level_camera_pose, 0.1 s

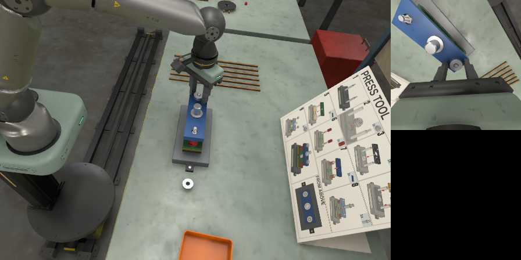R 59 522 537, 0 100 0, -71 0 71, 40. Base. Camera 649, 7 79 61, 100 -9 0
R515631384500600500429500571040 B500500500

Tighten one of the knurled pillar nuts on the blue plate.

R515631384500600500404500527046
